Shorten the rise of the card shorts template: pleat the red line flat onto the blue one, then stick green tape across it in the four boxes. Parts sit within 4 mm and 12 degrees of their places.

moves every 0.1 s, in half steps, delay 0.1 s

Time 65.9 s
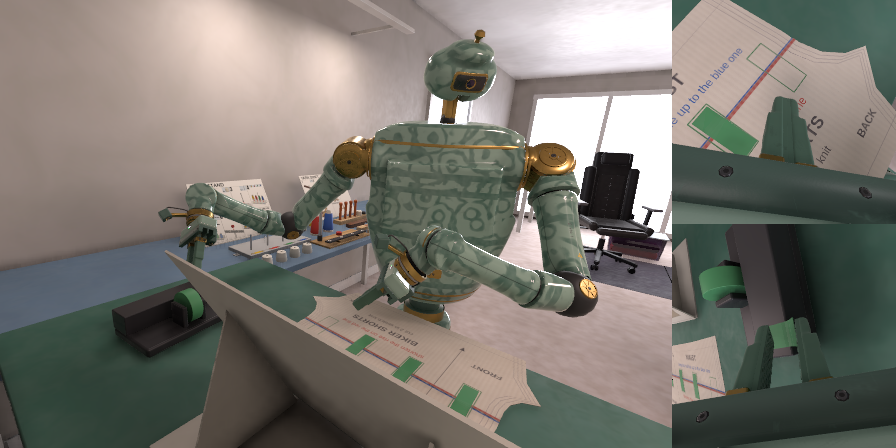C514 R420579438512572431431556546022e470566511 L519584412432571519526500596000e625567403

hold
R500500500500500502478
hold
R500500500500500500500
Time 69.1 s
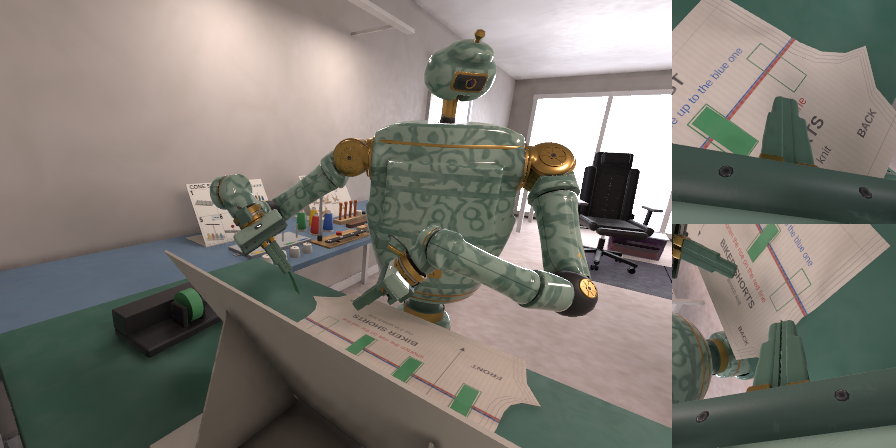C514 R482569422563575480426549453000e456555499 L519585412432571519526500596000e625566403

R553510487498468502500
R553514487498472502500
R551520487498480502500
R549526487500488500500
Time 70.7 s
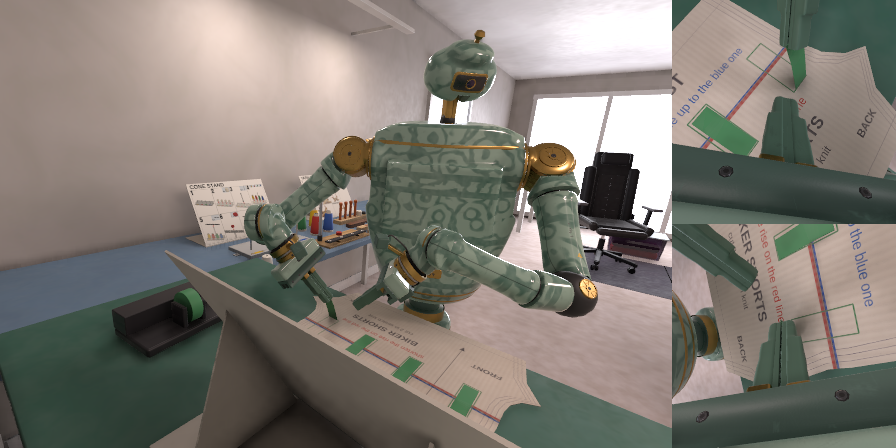C514 R503583416563577498441547434000e460561486 L519584412432571519526500596000e625567403

R489508487 L469520512
R485514483 L469518512
R483522481 L471518512
R485530483 L471518512
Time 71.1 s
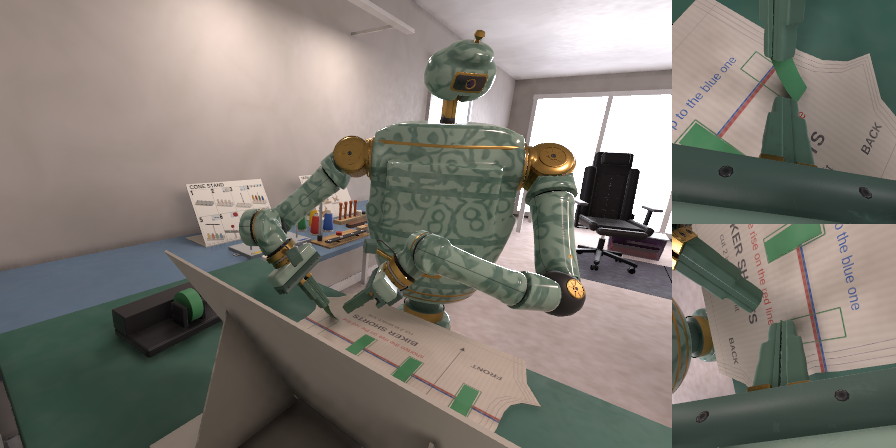C514 R502585414564577498442547434000e460561484 L514588414432571519526499596000e620568405

R489532487 L469518512
R493528491 L469518512
R496520496 L471520512e475498508
R498514498 L473518512e478492499
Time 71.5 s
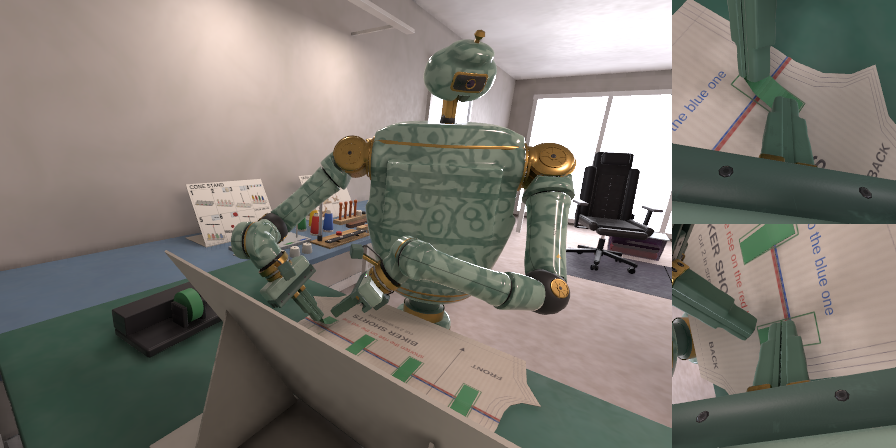C514 R499592411564577498442547434000e461562483 L507592416432571519526499596000e614568408

L482516505
L490516499
L498514496
R502498500500500500513 L500512498
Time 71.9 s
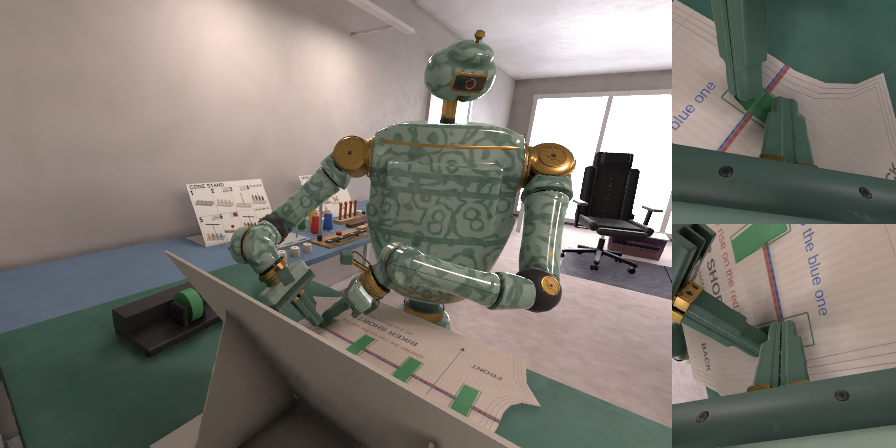C514 R498594410564577498442547434000e461562483 L502596418432571519526499596000e611567408

L500512498
R500498500
hold
R498498498
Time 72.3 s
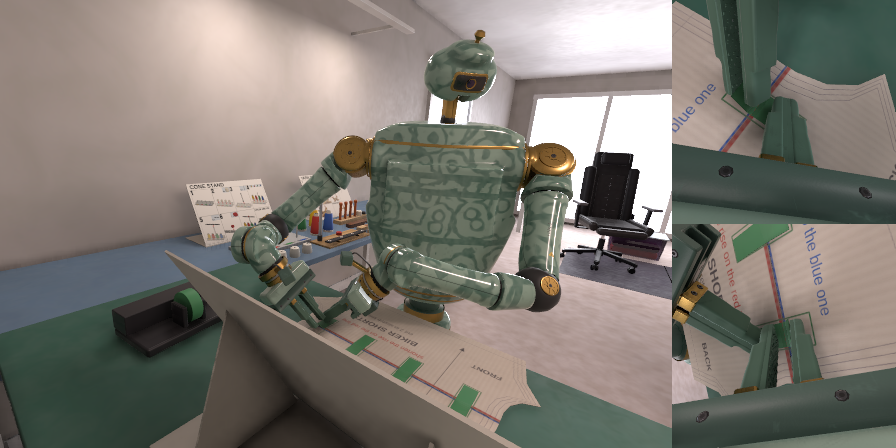C514 R498594411564577498442547433013e461562483 L502596418431570519527500596000e611568408

R494498494
R489494487
R485488483
R481482485
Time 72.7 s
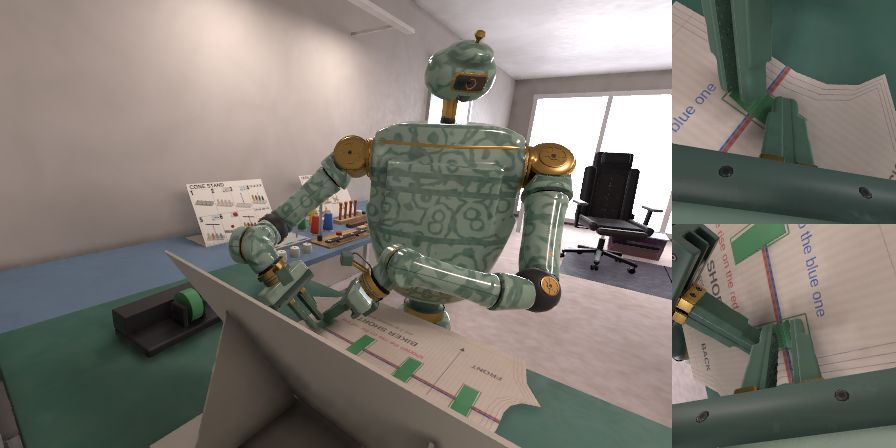C514 R497593409564577498442547434013e461561482 L502596417431570519526500596000e611568408

R470476502e488486499
R459470521 L502510500
R449466539 L502500500
R447464547500500500513 L498490496
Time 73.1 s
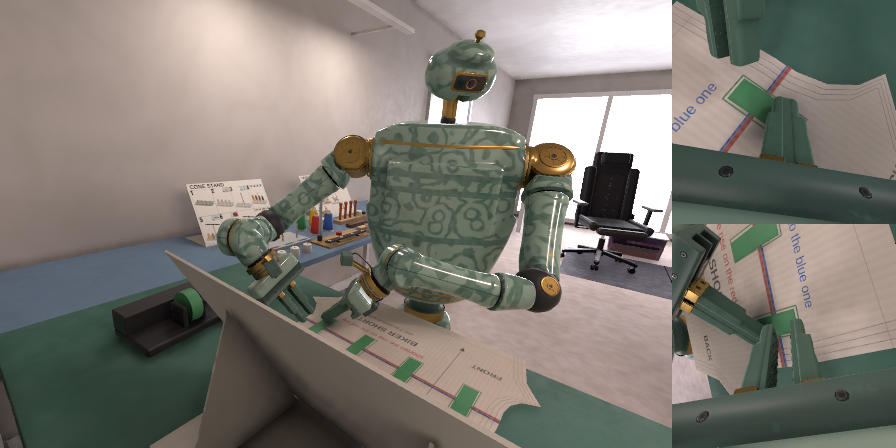C514 R491588409564577498442547434013e458558482 L502596417431570519526500596000e611568408

R449456547 L483486477
R453446545502500500525 L468488462
R455440543e474458534 L470502466
R457436543502498500517e478458533 L481514477
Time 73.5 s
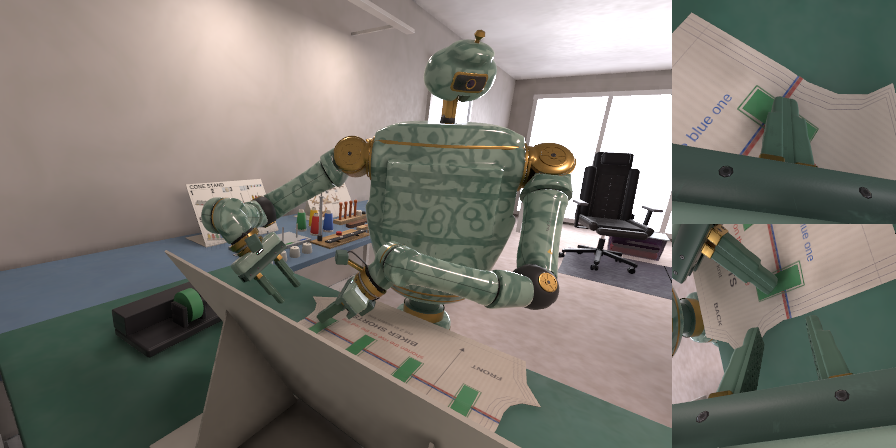C514 R480579419563577498441546434043e451550491 L499594413432571519526499596000e608565406

R459432541e478452533 L493518489
R463436538 L498514496
R478460525 L502514502
R491484509 L504510500
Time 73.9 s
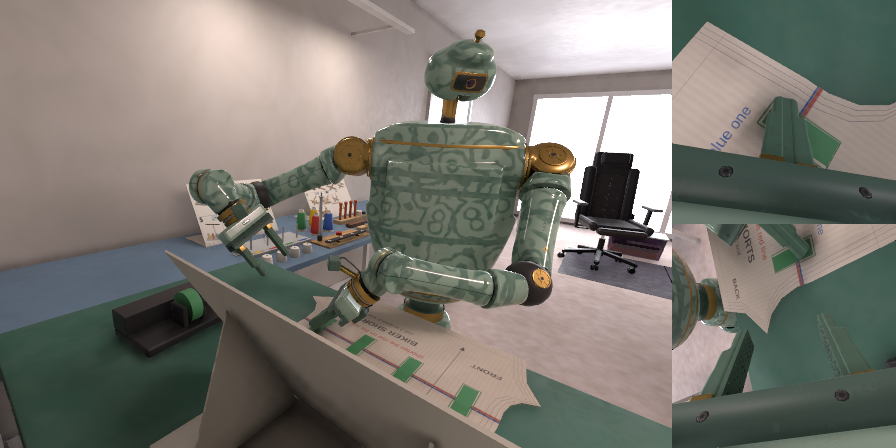C514 R472566427563577498441546434060e447540498 L496596410431570519527500596000e605564407

L510490499
L520464499500500496518
L532436498
L545426493500500500527
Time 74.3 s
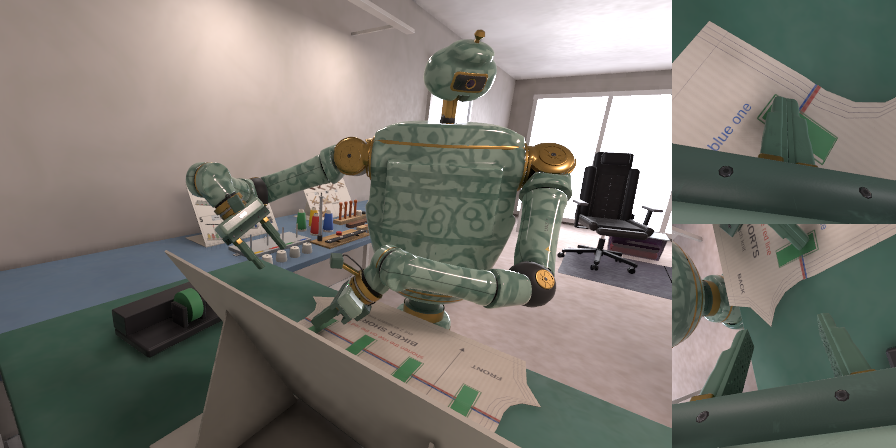C514 R471564428563577499442547434060e446538499 L497595410432570519526499596000e607563405

L559422486500500500500
L567420484500502500520e551478461
L573418483e553474461
L569422484e549472463
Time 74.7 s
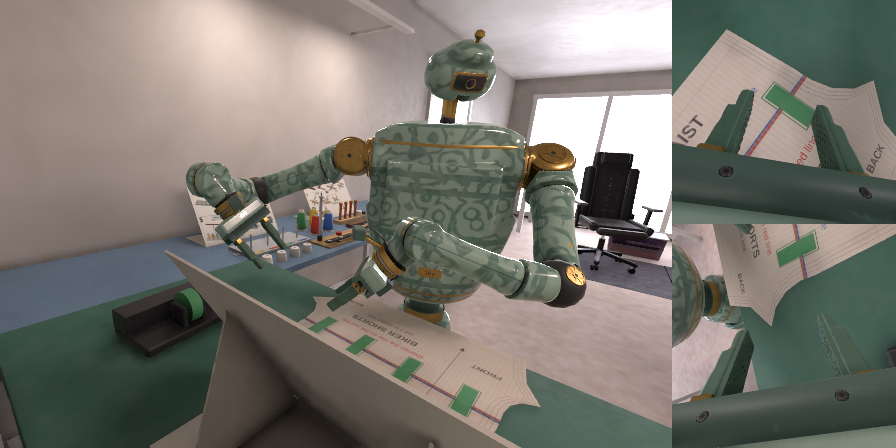C514 R471564428563577499442547434060e446538499 L507580408432571518526500597054e615559397

L545448491500500498500e530478476
L518480497
hold
hold
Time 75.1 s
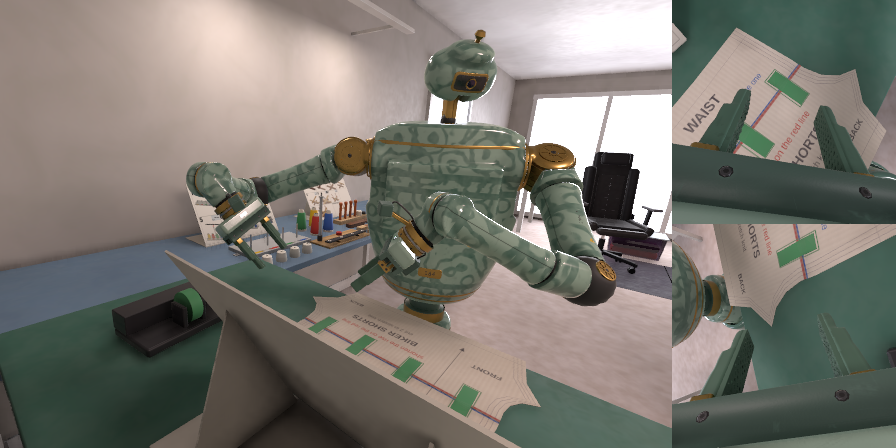C514 R471564428563577499442547434060e446538499 L518566405432571519526500597060e622555392

hold
hold
hold
hold
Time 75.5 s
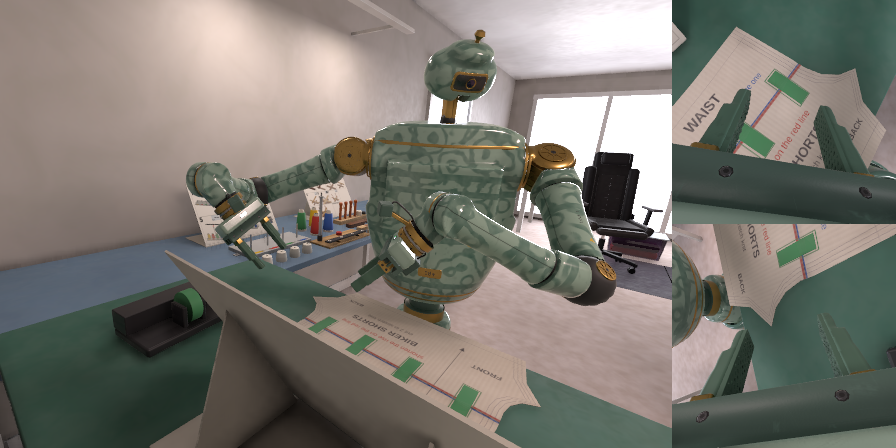C514 R471564428563577499442547434060e446538499 L518567405432571519526499596060e622555392

hold
hold
hold
hold
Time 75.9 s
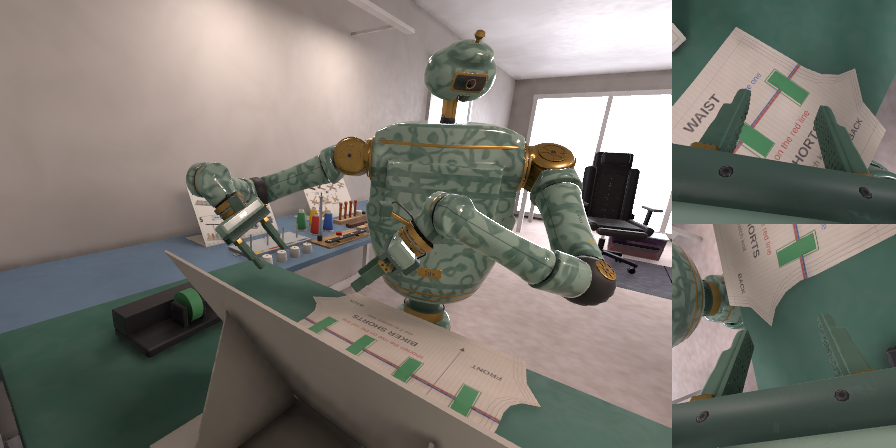C514 R471564428563577499442547434060e446538499 L518567405432571519526499596060e622555392

done
